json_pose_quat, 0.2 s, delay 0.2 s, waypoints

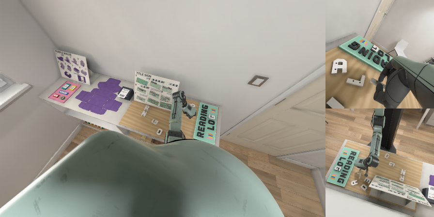R 589 172 64, 1 0 -100, 24 -97 0, 0, tips 22 42 129, 25 68 131, 8 53 78, -13 50 70. Base. Head 41 58. Camera 82 45 937, 40 34 -85, 65 -76 0
{"arm": {"position": [0.589, 0.172, 0.064], "rotation": [0.001, -0.992, -0.123, -0.003], "gripper": 0.000, "thumb": [0.022, 0.042, 0.129], "index": [0.025, 0.068, 0.131], "middle": [0.008, 0.053, 0.078], "ring": [-0.013, 0.050, 0.070]}, "base": [0.000, 0.000, 0.000], "head": [0.708, 1.018]}

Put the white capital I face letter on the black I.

{"arm": {"position": [0.589, 0.171, 0.068], "rotation": [-0.001, -0.915, -0.404, 0.000], "thumb": [0.023, 0.051, 0.124], "index": [0.026, 0.060, 0.126], "middle": [0.008, 0.053, 0.077], "ring": [-0.013, 0.051, 0.067]}, "base": [0.001, 0.000, 0.000], "head": [0.703, 1.017]}
